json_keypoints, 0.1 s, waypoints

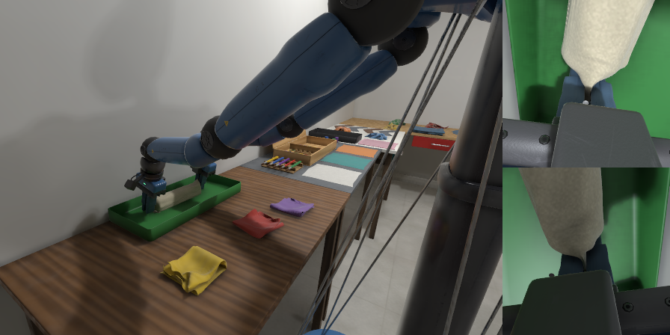R 712 -116 25, 25 0 -97, 97 0 25, 7. L 716 129 24, 25 1 -97, -97 0 -25, 10. Base. Camera -2 626 456, 50 -80 -32, -84 -54 4
{"right": {"points": [682.4, -116.3, 141.0, 699.2, -116.2, 21.4, 725.5, -116.3, 28.2]}, "left": {"points": [686.8, 128.5, 140.2, 702.1, 129.4, 20.3, 730.8, 129.5, 27.6]}, "base": [0.0, 0.0, 0.000]}

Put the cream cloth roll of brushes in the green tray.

{"right": {"points": [684.7, -116.5, 140.8, 702.3, -116.4, 21.4, 727.4, -116.5, 27.9]}, "left": {"points": [687.4, 128.4, 139.5, 705.4, 129.2, 20.1, 732.0, 129.3, 27.2]}, "base": [0.3, 0.0, 0.000]}
